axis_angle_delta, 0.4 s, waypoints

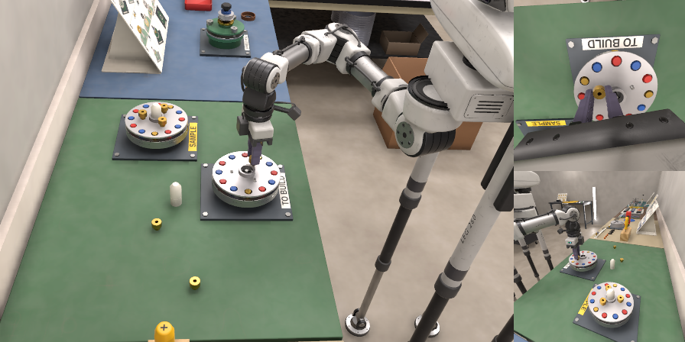R 616 -54 952, 0 0 -100, -18 98 0, 22. Base. Camera 743 895 1729, -11 -75 -65, -99 7 8

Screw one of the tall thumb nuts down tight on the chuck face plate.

position: 0.0 0.0 0.0; rotation: -0.01 -0.01 -1.00 52.1; gripper: 0.0
base: 0.0 0.0 0.0
